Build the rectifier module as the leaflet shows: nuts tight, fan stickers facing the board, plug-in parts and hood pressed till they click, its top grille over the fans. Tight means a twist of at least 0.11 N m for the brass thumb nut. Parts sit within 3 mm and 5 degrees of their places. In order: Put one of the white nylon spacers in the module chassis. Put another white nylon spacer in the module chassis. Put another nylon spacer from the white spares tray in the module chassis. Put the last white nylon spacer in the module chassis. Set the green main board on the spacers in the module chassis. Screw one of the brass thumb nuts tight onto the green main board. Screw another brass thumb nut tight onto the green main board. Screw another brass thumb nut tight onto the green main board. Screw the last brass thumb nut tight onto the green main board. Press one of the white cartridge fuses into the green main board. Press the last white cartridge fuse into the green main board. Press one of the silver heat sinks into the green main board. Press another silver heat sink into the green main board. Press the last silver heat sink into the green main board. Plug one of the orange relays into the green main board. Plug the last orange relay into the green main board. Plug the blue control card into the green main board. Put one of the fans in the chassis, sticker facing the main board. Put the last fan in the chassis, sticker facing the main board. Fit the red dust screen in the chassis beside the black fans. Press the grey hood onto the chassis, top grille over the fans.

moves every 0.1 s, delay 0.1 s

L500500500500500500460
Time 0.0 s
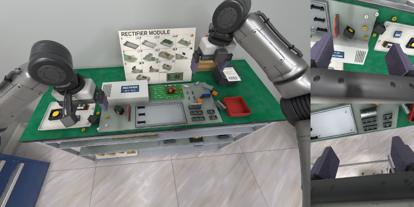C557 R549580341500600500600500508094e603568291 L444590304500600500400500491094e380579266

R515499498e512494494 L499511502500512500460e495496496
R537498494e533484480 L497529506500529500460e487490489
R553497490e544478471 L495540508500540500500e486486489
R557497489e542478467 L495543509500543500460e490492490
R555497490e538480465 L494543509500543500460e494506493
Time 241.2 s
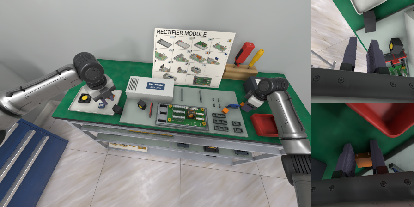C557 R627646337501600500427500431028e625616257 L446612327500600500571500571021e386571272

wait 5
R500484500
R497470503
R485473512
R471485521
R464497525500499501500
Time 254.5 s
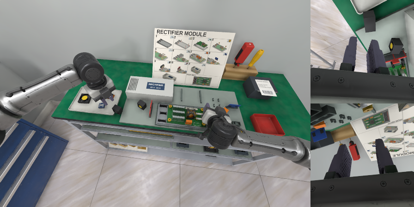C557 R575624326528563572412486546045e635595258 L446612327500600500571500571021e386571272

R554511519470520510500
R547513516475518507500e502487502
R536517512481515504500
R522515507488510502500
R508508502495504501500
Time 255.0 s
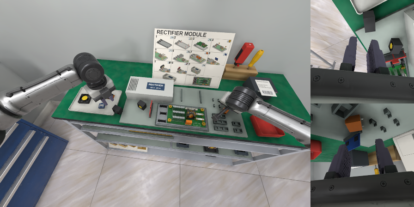C557 R595631333535586537428499570045e636590258 L446612327500600500571500571021e386571272

hold
hold
hold
R499511499499500500500
R499521497499501500500
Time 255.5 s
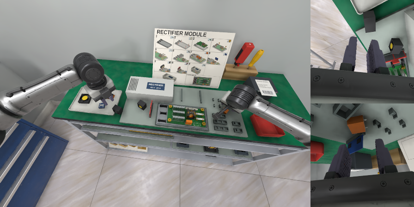C557 R595633333535587535429500570045e636591258 L446612327500600500571500571021e386571272

R499521497
R500514499
R500507500
hold
hold
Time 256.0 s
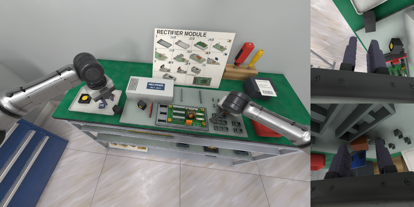C557 R595640332535587535429500571045e636594258 L446612327500600500571500571021e386571272

R500500500500500500460
R500500500500500500460
R500500500500500500460
hold
R500500500500500500464
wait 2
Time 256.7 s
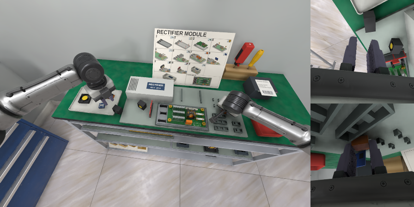C557 R595640332535587535429500571025e636594258 L446612327500600500571500571021e386571272

hold
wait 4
R500483500
R500466501
R501459502
R504463506
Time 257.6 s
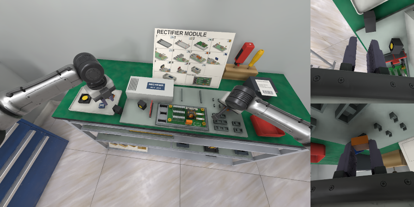C557 R595628332535587535429500571025e636590259 L446612327500600500571500571021e386571272

R512479521
R522498537
R526509545
R527514546
R523520539
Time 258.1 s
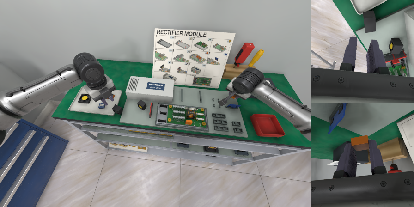C557 R606626351535587534430500571025e632589265 L446612327500600500571500571021e386571272

R517525529
R509525515
R503521505
R500517500
R500513500
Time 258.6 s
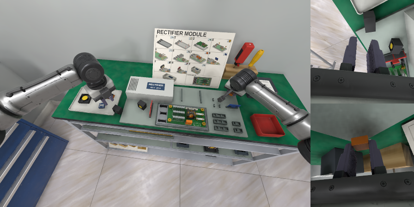C557 R610639359535587535429500571025e628594268 L446612327500600500571500571021e386571272

R500507500
hold
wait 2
R500500500500500500514
R500500500500500500511
hold
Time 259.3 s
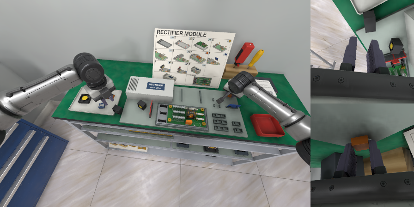C557 R610640359535587535429500571027e627595268 L446612327500600500571500571021e386571272

hold
hold
hold
R501494500501503501500
R501483499501507505500
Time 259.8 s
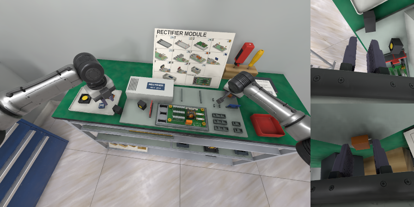C557 R611639359535587535431499572036e628594268 L446612327500600500571500571021e386571272

R501480499502516510507
R502489498502527516500
R502498497502534519500e498499502
R502501496501536519500
R503499496500537518500
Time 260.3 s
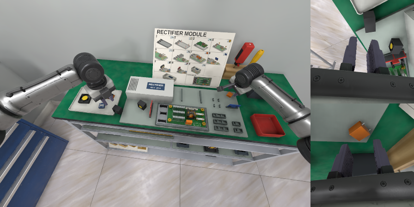C557 R612633357524594523477482596043e627593269 L446612327500600500571500571021e386571272

R503500496498537517500
R502500496497537515500
R502500495496538514500
R502500495494538512500
R502502496493537510500
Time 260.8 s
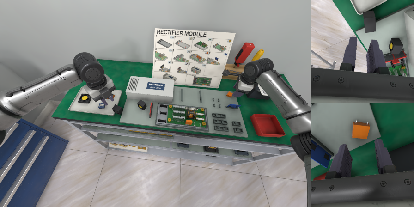C557 R613633355505600504557494582043e624595272 L446612327500600500571500571021e386571272

R502502498495527507500
R501501499497512504500
R500500499499503501500
R500500500
hold
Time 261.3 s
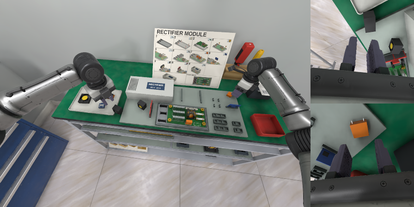C557 R613634354500600500571500571043e622596273 L446612327500600500571500571021e386571272

R499505501
R498513501
R498518501500499500500
R499516500
R500513500
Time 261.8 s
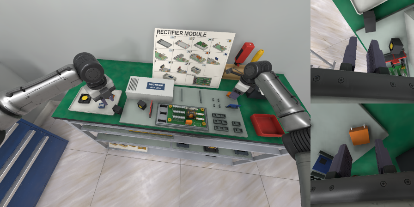C557 R613641354500600500570500571043e621598274 L446612327500600500571500571021e386571272

R500511500
R500508500
hold
hold
R500500500501500500460
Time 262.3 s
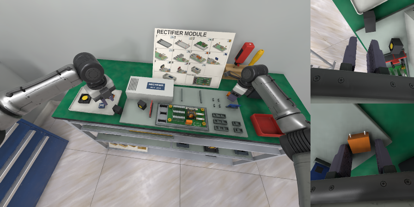C557 R613644355500600500570500571043e620600273 L446612327500600500571500571021e386571272

R500500500501500500460
R500500500500500500460
hold
R500500500500500500463
R500500500
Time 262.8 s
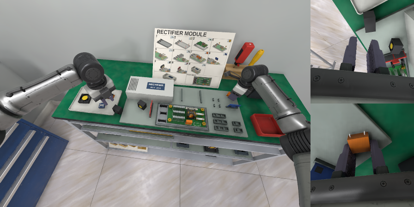C557 R613644355500600500570500571028e621600273 L446612327500600500571500571021e386571272

hold
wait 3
R500482500
R499465499501499500500
R493462496506491498500e515486491
R484469490512482497500
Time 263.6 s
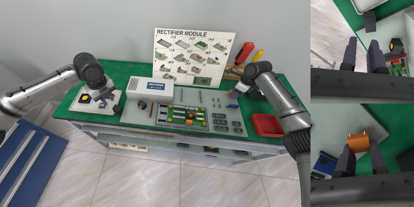C557 R612634354500600503568498573028e624596271 L446612327500600500571500571021e386571272

R475479482517474494500
R469488478521469491500
R467491477522467488500
R466491477522467485500
R467491478521469482500
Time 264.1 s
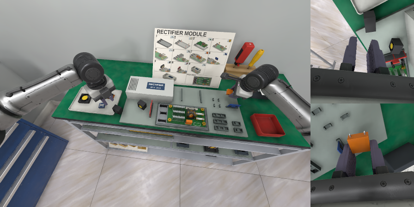C557 R597624344507592540519460590028e637594256 L446612327500600500571500571021e386571272

R467490478521470479500
R466489478521472476500
R466489477521474474500
R467489477521477471500
R467489476520480469500
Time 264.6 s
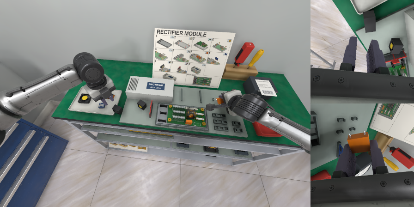C557 R579618332511564576451436560028e641594250 L446612327500600500571500571021e386571272

R467488476520483468500
R467487477520485466500
R467487476520488464500
R467489476520491464500
R470498478518495468500e478521518
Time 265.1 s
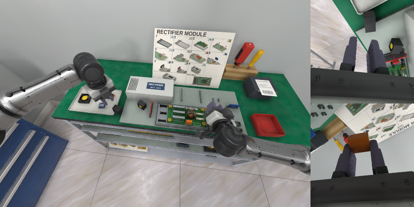C557 R560612318513522597406471519028e633604256 L446612327500600500571500571021e386571272

R476509482515498473500
R486524490509499484500
R495536497
R500537499
R501531500500500500500
